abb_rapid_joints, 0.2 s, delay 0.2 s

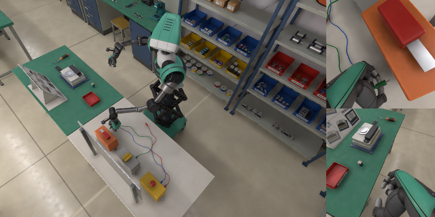R joints 32 58 -24 124 53 -95 111, 462 -236 225, 15 55 -82, 48 -77 -42, 15, tips 17 26 106, 17 68 108, 7 43 74, -10 40 66, -21 39 59. L joints 36 13 -4 69 9 -99 125, 574 291 37, 39 -42 -82, 45 -69 57, 0, tips 17 -35 105, 19 -56 107, 6 -45 63, -10 -43 56, -22 -42 51. Torso joints 318. Base. Camera 467 1247 1566, -20 -55 -81, -96 28 5
T_ROB_R: MoveAbsJ [32.1,57.7,-23.5,123.5,52.9,-95.3,110.7], vmax, fine, tool0;
T_ROB_R: g_MoveTo 14.6;
T_ROB_R: Set_thumb [17.3,26.0,106.3];
T_ROB_R: Set_index [17.1,68.0,107.5];
T_ROB_R: Set_middle [6.6,43.1,74.3];
T_ROB_R: Set_ring [-9.8,40.1,66.0];
T_ROB_R: Set_little [-21.5,38.9,59.4];
T_ROB_L: MoveAbsJ [36.0,12.8,-4.5,69.4,9.2,-99.2,125.1], vmax, fine, tool0;
T_ROB_L: g_MoveTo 0.3;
T_ROB_L: Set_thumb [17.5,-35.3,105.4];
T_ROB_L: Set_index [18.6,-56.3,107.1];
T_ROB_L: Set_middle [6.3,-45.0,62.9];
T_ROB_L: Set_ring [-9.9,-43.2,56.1];
T_ROB_L: Set_little [-21.8,-41.6,50.6];
Set_torso [318.0];
Set_base [0.0,0.0,0.0];

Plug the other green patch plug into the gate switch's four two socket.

T_ROB_R: g_MoveTo 14.8;
T_ROB_R: Set_thumb [17.2,26.0,106.3];
T_ROB_R: Set_index [17.5,68.7,107.8];
T_ROB_R: Set_middle [6.6,43.1,74.5];
T_ROB_R: Set_ring [-9.9,40.0,66.0];
T_ROB_R: Set_little [-21.3,39.0,59.5];
T_ROB_L: MoveAbsJ [36.9,12.8,-4.4,68.0,8.9,-98.7,125.2], vmax, fine, tool0;
T_ROB_L: g_MoveTo 0.0;
T_ROB_L: Set_thumb [20.2,-52.0,96.0];
T_ROB_L: Set_index [22.6,-40.0,96.5];
T_ROB_L: Set_middle [6.3,-44.4,62.8];
T_ROB_L: Set_ring [-10.0,-43.5,56.1];
T_ROB_L: Set_little [-21.4,-41.6,50.5];
